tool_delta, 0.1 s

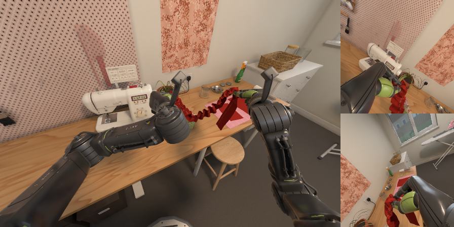R 277 279 421, -31 41 86, 94 0 34, 0, tips 15 34 125, 17 48 124, 7 45 65, -10 43 57, -22 42 52. L 0 279 398, 43 41 81, 88 -1 -47, 0, tips 9 -39 125, 17 -50 125, 6 -45 65, -10 -42 58, -21 -41 52. Base. Head -6 43. Camera 1433, 0 68 73, 100 0 0

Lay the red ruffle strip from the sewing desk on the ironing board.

R500501500500500500500t501511497i501492497m500500500r500500500l500500500 L500501501500500500500t507489497i501510497m500500500r500500500l500500500 B502457457 E499500
